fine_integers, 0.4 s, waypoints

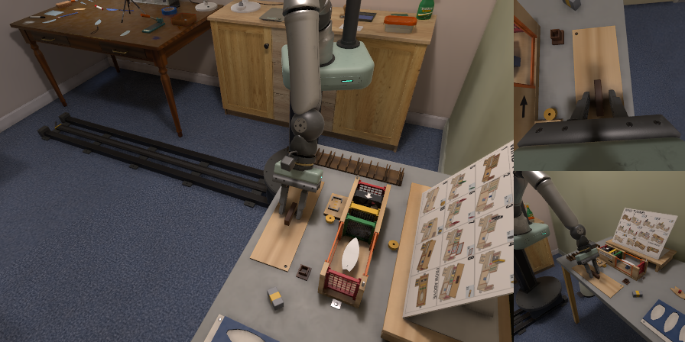R 684 -111 21, 43 -19 -88, -39 -92 1, 35. Base. Camera 1229 -146 671, -73 -6 -68, -2 100 -6
68413,-11113,2099,28941,-5830,7231,3467,0,0,0

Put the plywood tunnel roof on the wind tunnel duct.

68413,-11110,2135,28938,-5828,7236,812,-7,-23,0
